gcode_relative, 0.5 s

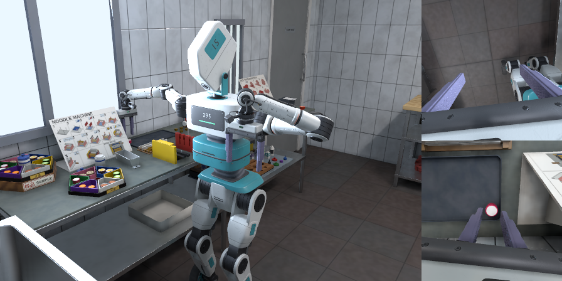R 16 -799 930, 0 0 -100, 99 -17 0, 41. L 300 319 1106, 0 0 -100, 0 -100 0, 128. Base. Camera 1336 1031 1626, -72 -61 -32, -65 76 0

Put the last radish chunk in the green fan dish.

T1 G91 G1 X-0.5 Y-0.5 Z-12.4
